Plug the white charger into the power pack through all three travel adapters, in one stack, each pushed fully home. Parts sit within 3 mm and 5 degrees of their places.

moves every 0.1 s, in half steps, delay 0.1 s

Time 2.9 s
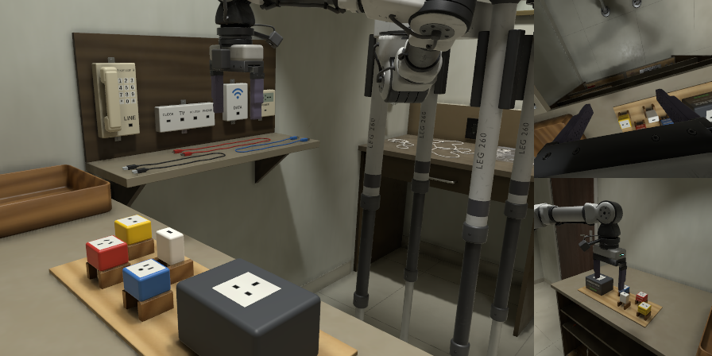C516 R485529467500600500566500425110e568481433

hold
B504500500
B514502500
B522503500
B519502500
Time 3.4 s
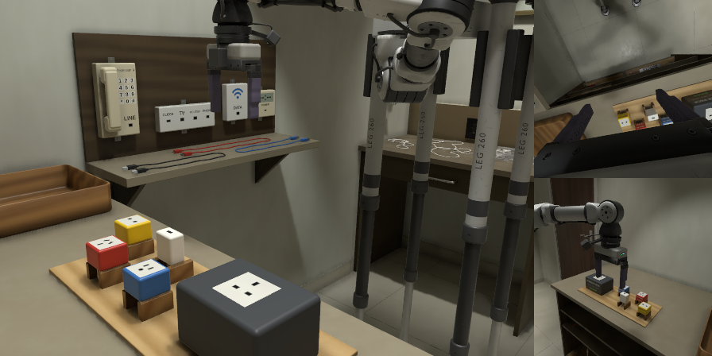C516 R482529465500600500566500425110e567481432

hold
hold
hold
hold
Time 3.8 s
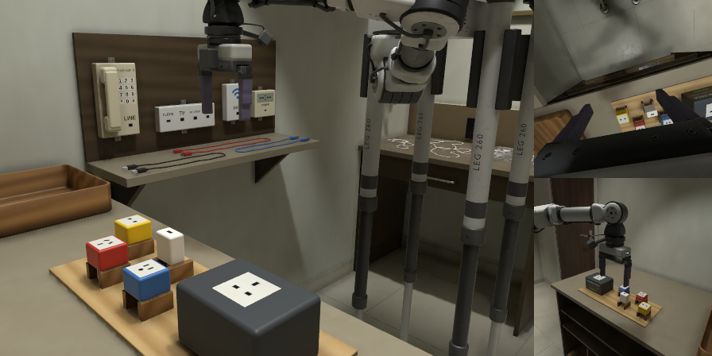C516 R480529462500600500566500425110e563481428

hold
hold
hold
hold
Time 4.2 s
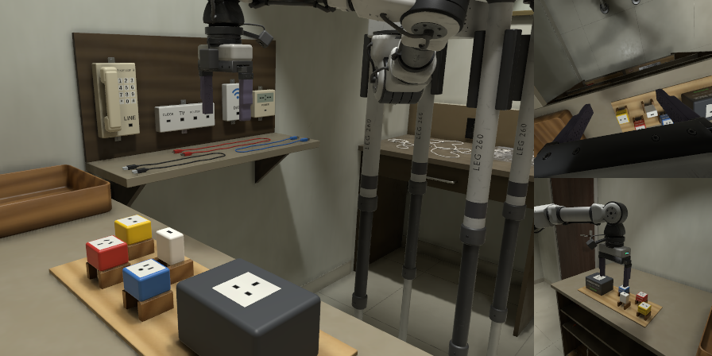C516 R480529462500600500566500425110e564481428

R488502489500500500493
R477504475500500500486
R458508453500498500500
R440512436500498500482
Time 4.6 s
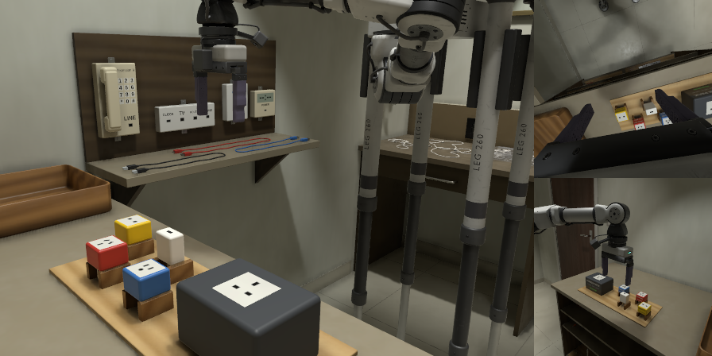C516 R476530458500600500566500425100e562482428

R430516425500498500500
R427520421500498500492
R427522419
R427524419497498501493
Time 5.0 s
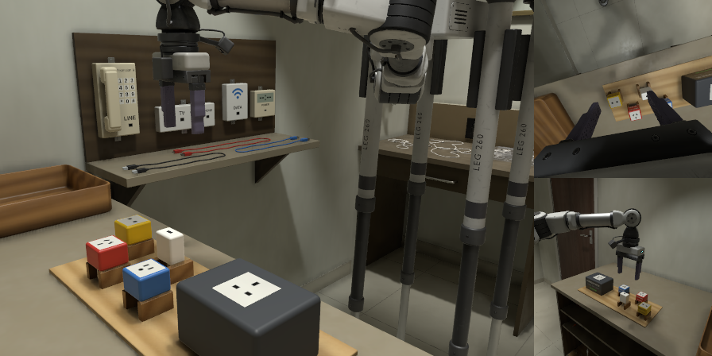C516 R461533442500600501567500426081e551486429

R427530421497496501500
R429536422
R430546425499498502500
R436556431499498502500
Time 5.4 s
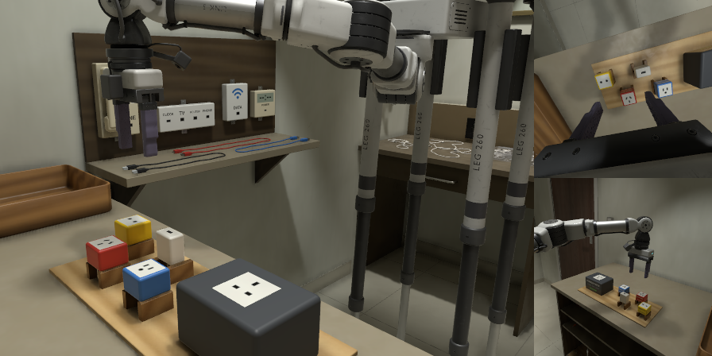C516 R445540425500600501569500428074e536492433

R448572445
R461582459497498501497
R477580475
R490568490
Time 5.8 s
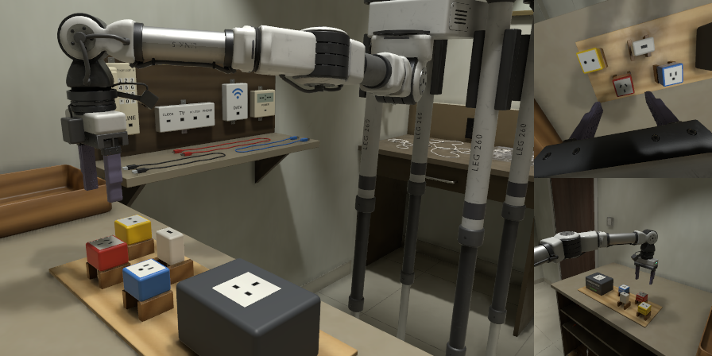C516 R435556414501600500570500429074e522501439

R497548498
R500530500
R500514500
hold
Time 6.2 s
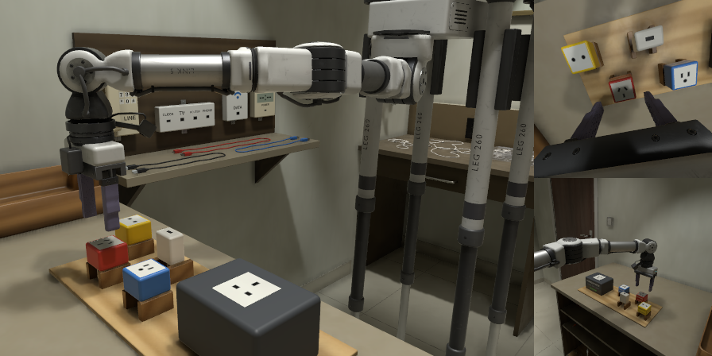C516 R434565414500600500570500429071e521507439

hold
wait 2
R502514501500498500500
R501528503
R502544501
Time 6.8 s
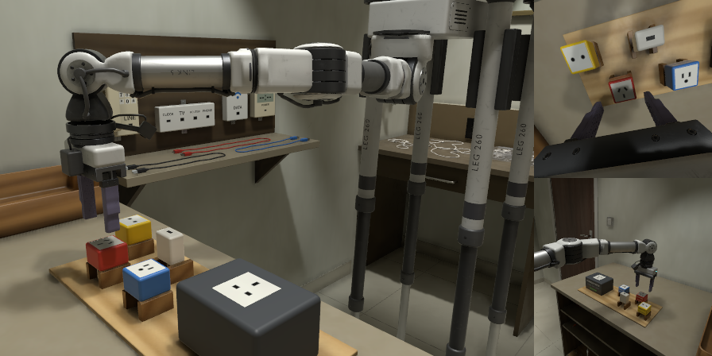C516 R434566414500600500570500429071e521508439

R502552501
R502552501
R500544500502500501460
R500530500502500501460
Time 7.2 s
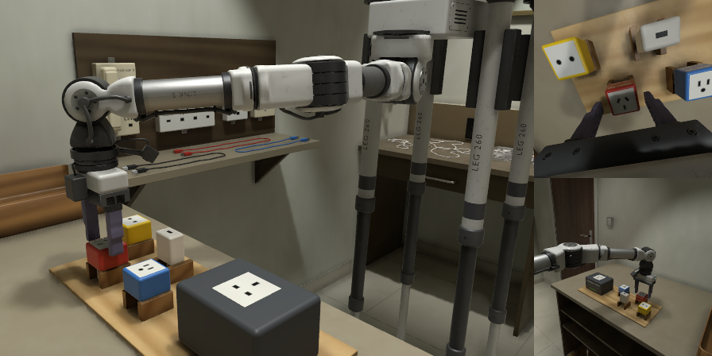C516 R435577414500600500571500429071e522513439

R500516500500500500460
hold
R500502500
R500500500500500500460
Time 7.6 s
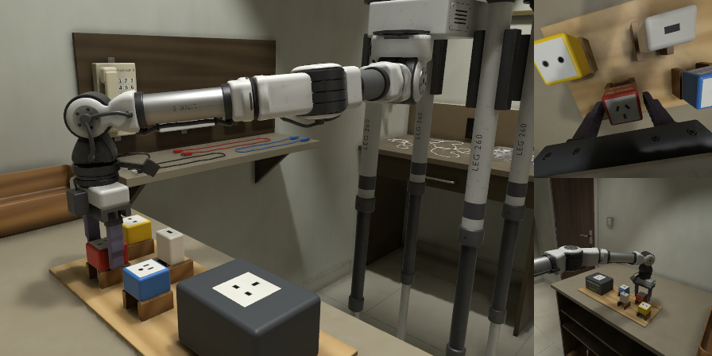C516 R435581414500600500571500429060e521515439

R500500500500500500460
R500500500500500500490
R500500500500500500490
R500500500500500500490
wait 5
R500494500
R500484500
